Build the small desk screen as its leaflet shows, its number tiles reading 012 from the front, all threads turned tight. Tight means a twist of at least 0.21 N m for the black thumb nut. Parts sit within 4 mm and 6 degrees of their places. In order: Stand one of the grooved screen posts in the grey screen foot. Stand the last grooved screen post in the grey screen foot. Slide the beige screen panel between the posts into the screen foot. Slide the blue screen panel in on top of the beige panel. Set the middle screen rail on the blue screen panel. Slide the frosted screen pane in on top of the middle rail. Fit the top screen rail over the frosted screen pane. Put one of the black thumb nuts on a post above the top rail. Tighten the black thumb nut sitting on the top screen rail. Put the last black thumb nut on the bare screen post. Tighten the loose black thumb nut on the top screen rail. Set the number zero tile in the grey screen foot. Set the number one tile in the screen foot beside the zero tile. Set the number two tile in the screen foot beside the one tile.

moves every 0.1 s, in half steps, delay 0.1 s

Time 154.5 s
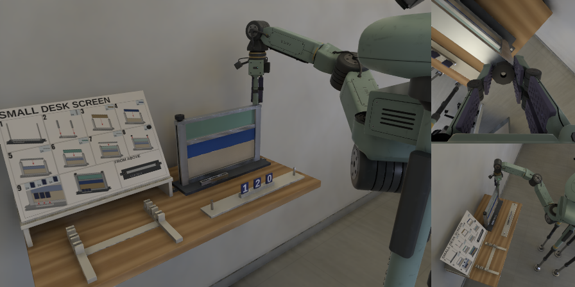C521 R536565538499600500535500594029e598535478

R504502499497614499500
R504502499497612499500
R503502497497612499500
R503502497497614499500
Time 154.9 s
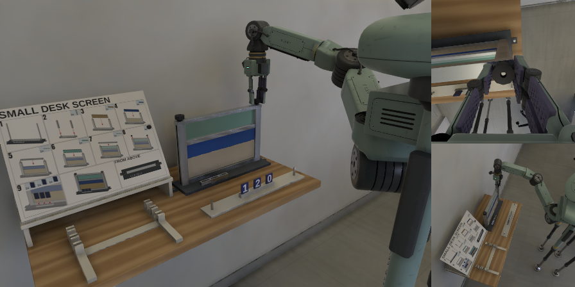C521 R536565538500600501592500540029e597532477

R503502497497614499500
R503502497497614499500
R501502497497614499500e497500499
R501502497498612501500
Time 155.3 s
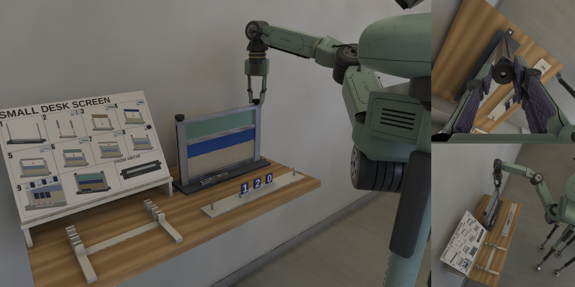C521 R536565538500600500591500460029e597529476

R501502496498612501500e501504502
R501502496497612499500e501504502
R499502498498614501500
R499502498498614501500
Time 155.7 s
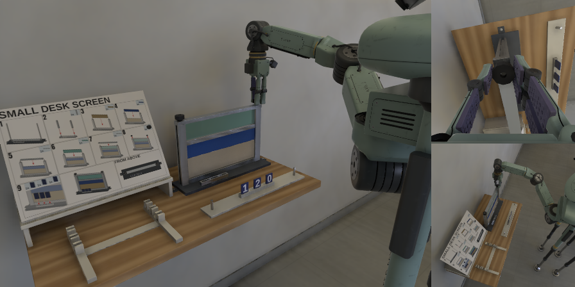C521 R537565538500600500534500406029e597529476

R499502498497610499500
R499502498497576499500
R499502498498534501500
hold
